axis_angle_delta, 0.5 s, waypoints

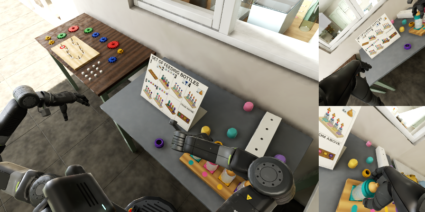R 460 -138 143, 0 -1 -100, 80 -60 0, 57, tips 15 10 124, 24 82 125, 6 82 125, -10 42 57, -22 42 52. L 330 433 293, 0 -1 -100, -94 34 0, 96, tips 15 12 123, 21 -106 124, 4 -106 125, -13 -107 122, -28 -104 102. Base. Camera 97 -199 974, 49 33 -81, 45 -89 -10

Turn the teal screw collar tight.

right position: -0.1 0.0 0.0; rotation: 0.01 0.00 1.00 59.0; gripper: 6.0; thumb: 0.0 -0.1 0.0; index: 0.0 0.2 0.0; middle: 0.0 0.2 0.0; ring: 0.0 -0.2 0.9; little: 0.1 -0.2 0.6
left position: 0.0 0.0 0.0; rotation: 0.99 -0.07 0.09 0.1
base: 0.0 0.0 0.0
